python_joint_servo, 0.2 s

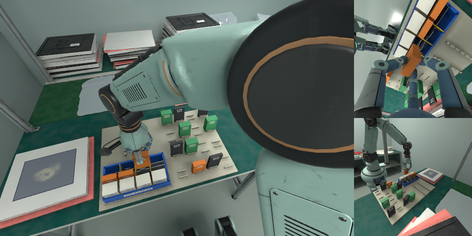R joints -33 12 107 -4 55 35, 343 242 938, -7 1 -100, 100 1 -7, 23, tips 0 -21 147, 14 10 146, -16 11 145. Torso joints 191. Base. Camera 52 190 1437, 63 -17 -75, -26 -96 0
arm.servo_j([-0.584, 0.212, 1.867, -0.070, 0.967, 0.614])
arm.gripper.move(0.023)
arm.move_thumb(0.000, -0.021, 0.147)
arm.move_index(0.014, 0.010, 0.146)
arm.move_middle(-0.016, 0.011, 0.145)
torso.move(0.191)
base.move(0.000, 0.000, 0.000)

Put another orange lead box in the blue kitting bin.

arm.servo_j([-0.595, 0.247, 1.859, -0.067, 0.935, 0.625])
arm.gripper.move(0.008)
arm.move_thumb(0.000, -0.012, 0.143)
arm.move_index(0.012, 0.002, 0.144)
arm.move_middle(-0.015, 0.006, 0.144)
